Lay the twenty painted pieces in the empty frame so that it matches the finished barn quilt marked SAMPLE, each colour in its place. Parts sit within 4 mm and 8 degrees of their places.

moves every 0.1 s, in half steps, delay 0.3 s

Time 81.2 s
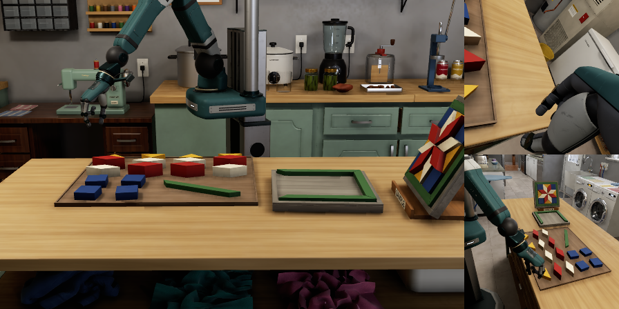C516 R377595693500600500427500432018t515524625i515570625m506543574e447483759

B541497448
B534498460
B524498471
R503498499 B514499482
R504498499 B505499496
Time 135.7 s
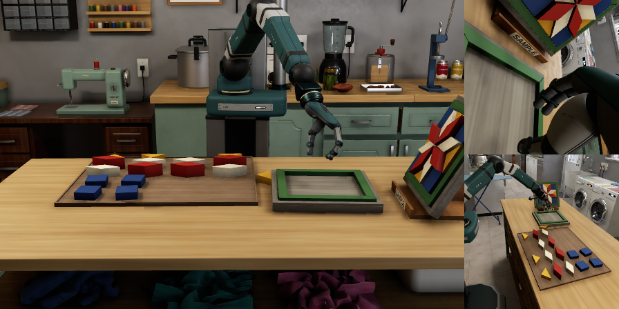C516 R559596603472590468576500435046t515516625i523577625m507578625e523504709

R436456530524526494500
R425470537528530493500
R417486540530534494500
R415494539531538492500
R415500539530538494500
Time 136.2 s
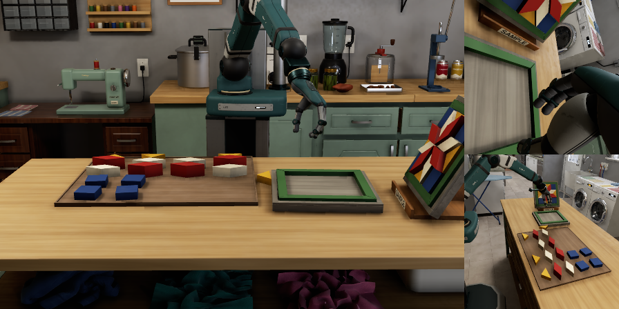C516 R547584610472595486564508424047t515516625i524578625m507578625e518497714

R418502538528536493500
R424502534525534494500
R439500527520528497500
R459500519514518497500
R475500510509510499500
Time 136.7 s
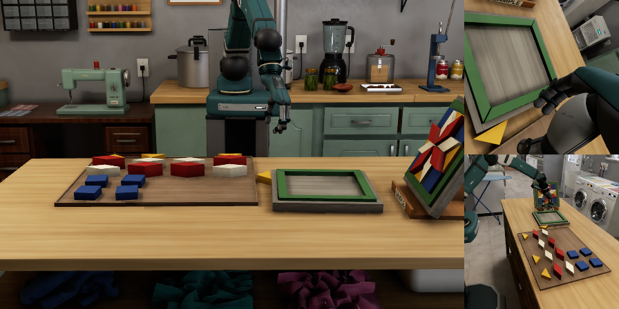C516 R524583623481596523534528410047t515516625i524578625m507578625e509493717

R488502504504504499500
hold
hold
hold
R500516494499510496500
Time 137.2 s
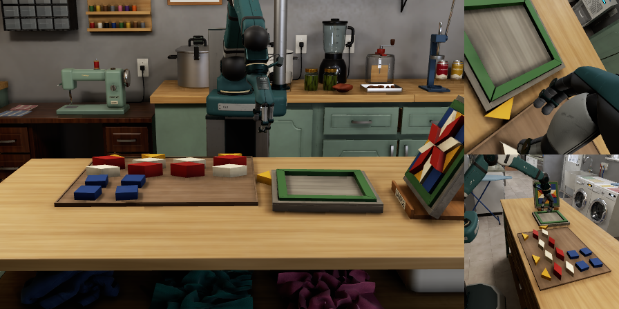C516 R518583626484594531526534410047t515516625i524578625m507578625e507493717

R502534488500524494500
R505556481500536489500
R504570478498544487500
R504574484500534489500
R503570491498520493500
R501566496
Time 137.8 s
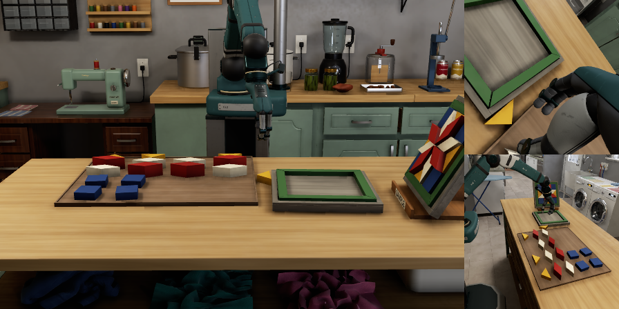C516 R520592622497594533509533406047t515516625i524578625m507578625e507498712

R500564500
R499562502500500500500
R499558502
R499544508
R499526519
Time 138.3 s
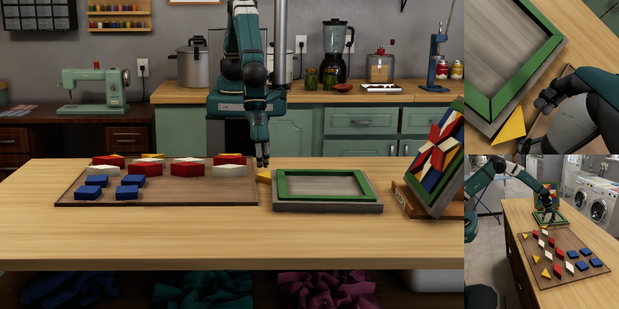C516 R520609621505594532498533406047t515516625i524578625m507578625e507504706

R502510530
R505502538
R506500543
R506500543
R506500543
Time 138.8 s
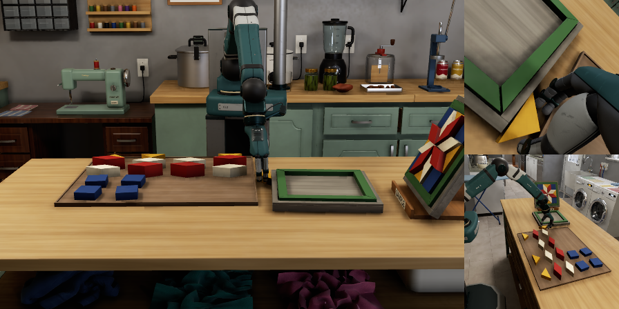C516 R521619626505594532498533405047t515516625i524578625m507578625e508504705

R506500543500500500500
R508500543
R513500541500496500500
R521500535501482504500
R529502532501468509500
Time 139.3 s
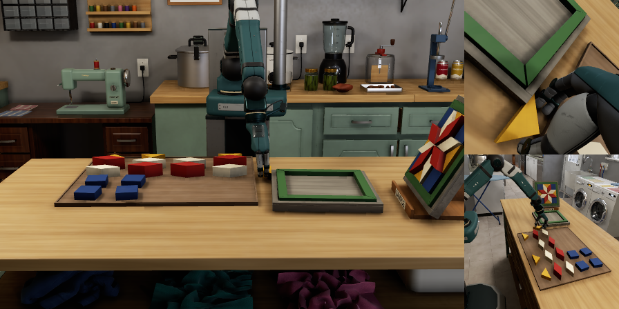C516 R522619637506595532498532405047t515516625i524578625m507578625e508498711

R532502529500452513500
R533500531496440516500
R528498536494436517500
R521500542494436517500
R516500544495446515500
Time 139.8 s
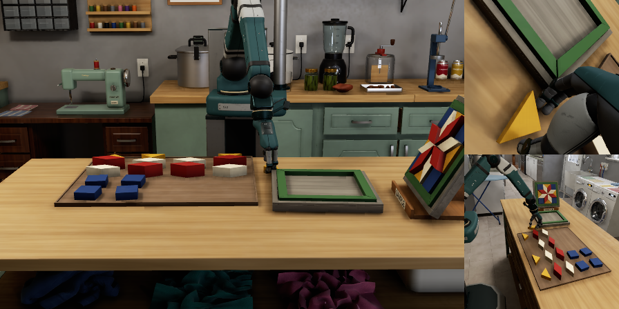C516 R527619646490595531523532408046t515516625i524578625m506577625e512495715

R513498541494458511500
R512496532495472507500
R513490524496482505500
R509474512499490502500
R506458502
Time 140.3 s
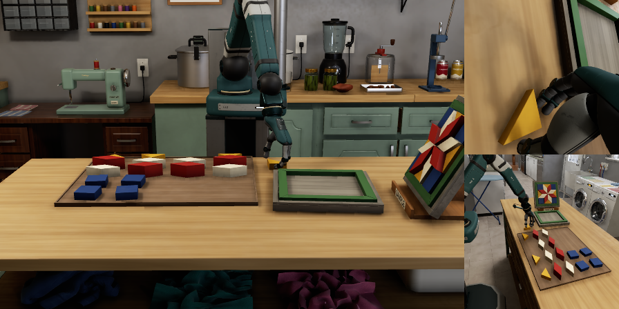C516 R531619656466593513560532427047t515516625i524578625m507578625e515490721

R504458499
R503468499500500500500
R501482498
hold
hold
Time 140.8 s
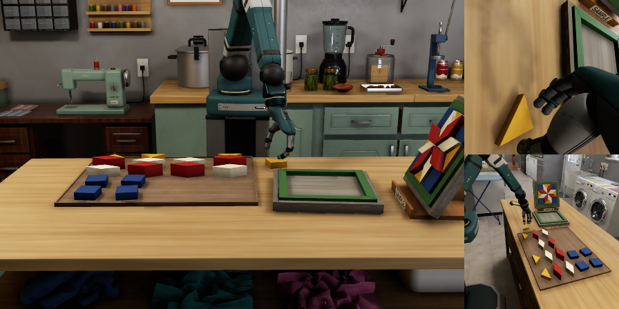C516 R533612658464593510564532431047t515516625i524578625m507578625e514487727

hold
R496500501498514495500
R492498499494530487500
R488498498487552476500
R484498498481570463500
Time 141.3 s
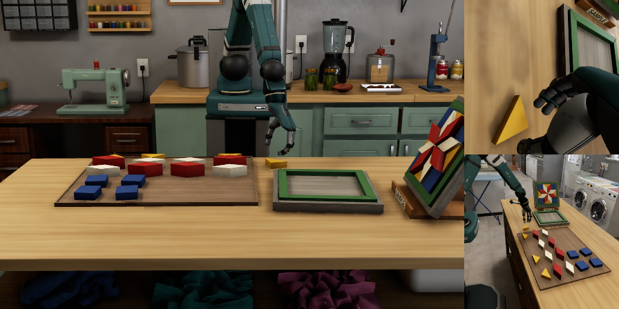C516 R533609658466593511562531428047t515516625i524578625m507578625e513486728

R478498501478580454500
R476500502478582449500
R475504504480580444500
R477506504480576439500
R477514504478572437500
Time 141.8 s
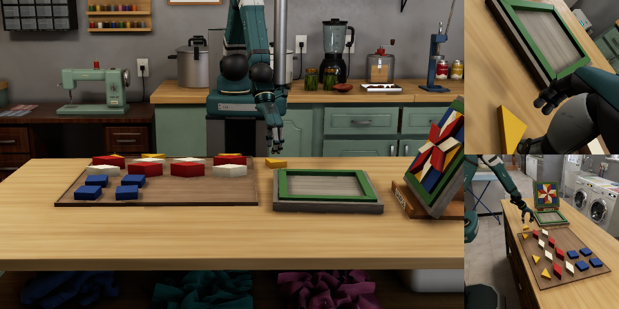C516 R530609658507600504511504401047t515516625i524578625m507578625e509483732

R479522505480564439500
R483524505484546451500
R490520503488528468500
R493510502494514483500
hold
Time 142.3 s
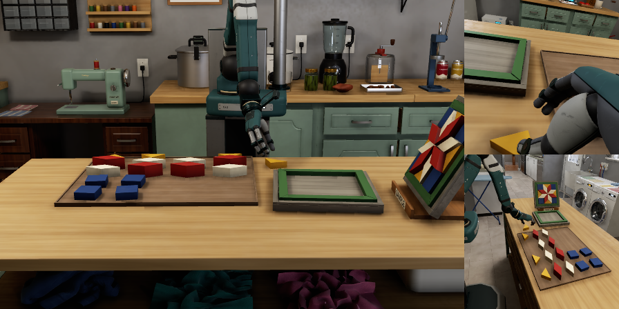C516 R526612658551581470451499413047t515516625i524578625m507578625e508487724

hold
hold
R508506503500498500500
R517512506500494500500
R523520508499494502500
R524528509500494500500
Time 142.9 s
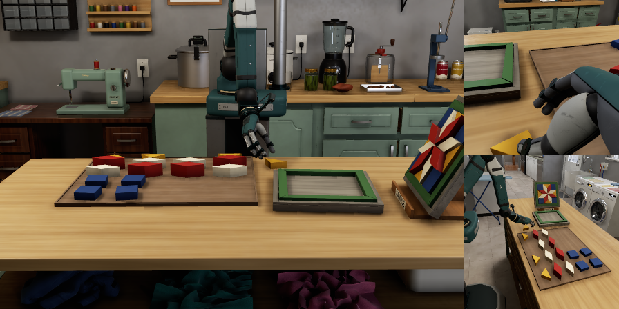C516 R526614658554576465445500416047t515516625i524578625m507578625e508490721

R517530506500496500500
R508526503
R502518501
R500512500
hold
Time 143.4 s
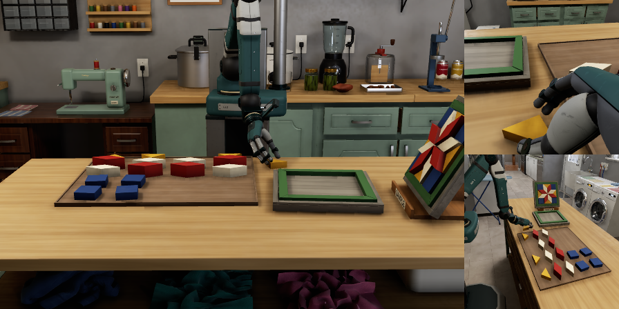C516 R531619660556576467449500414047t515516625i524578625m507578625e511494716

hold
hold
Rt500506500i500495500m500496500
hold
Ri500495500m500496500
Rt500505500i500495500m500496500
